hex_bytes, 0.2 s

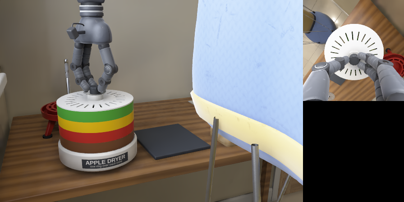R -154 183 779, -1 100 0, -84 -1 54, 22, tips 0 -23 177, 15 20 178, -15 22 178. Base. Camera 400, 0 28 96, 100 0 0

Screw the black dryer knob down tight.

800800800800800800D488007F1800800837800800838801800800800
